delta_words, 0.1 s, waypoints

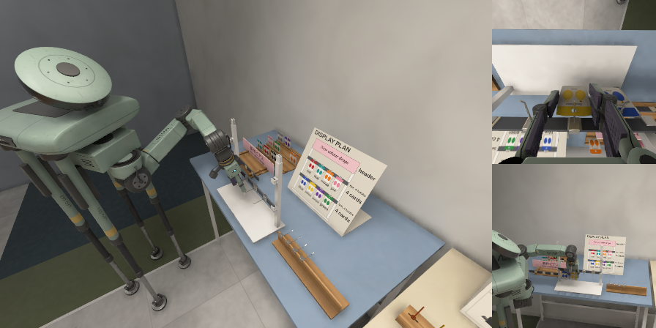R -69 627 700, 25 96 13, -49 1 87, 51. Base. Camera 747, -4 60 80, 100 7 0

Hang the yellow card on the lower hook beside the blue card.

R right 4 away 2 close 6 B500500500
